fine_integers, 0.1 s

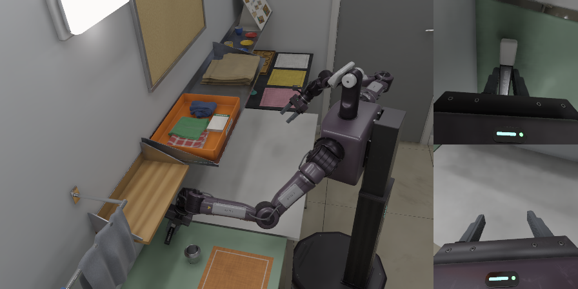R 431 -233 195, 53 52 -67, 71 -70 1, 79. L 591 593 43, 36 31 -88, -82 -35 -46, 24. Base. Camera -274 1375 1324, 48 -65 -59, -84 -54 -8
43064,-23261,19476,-24183,-10168,-10796,7926,59095,59338,4270,-22475,14250,-1920,2353,0,0,0

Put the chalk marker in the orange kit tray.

43063,-23249,19465,-24183,-10162,-10797,7926,58193,58568,4417,-21911,13773,-2567,2093,-1,0,0
